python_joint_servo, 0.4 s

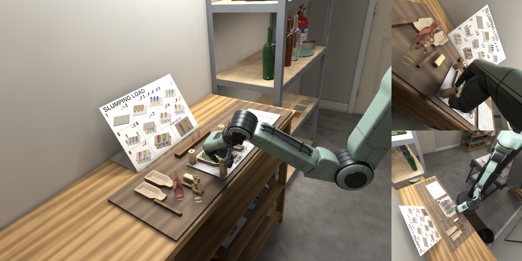R joints -22 12 111 -34 -94 12, 592 60 82, -4 -35 -94, 99 -15 1, 20, tips 20 29 148, 20 84 150, 8 52 90, -13 48 80. Torso joints 672. Base. Camera 219 786 697, 47 -73 -50, -86 -49 -10
arm.servo_j([-0.381, 0.206, 1.934, -0.601, -1.648, 0.208])
arm.gripper.move(0.020)
arm.move_thumb(0.020, 0.029, 0.148)
arm.move_index(0.020, 0.084, 0.150)
arm.move_middle(0.008, 0.052, 0.090)
arm.move_ring(-0.013, 0.048, 0.080)
torso.move(0.672)
base.move(0.000, 0.000, 0.000)

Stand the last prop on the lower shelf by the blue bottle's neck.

arm.servo_j([-0.343, 0.236, 2.014, -0.461, -1.642, -0.042])
arm.move_thumb(0.019, 0.029, 0.148)
arm.move_middle(0.007, 0.052, 0.090)
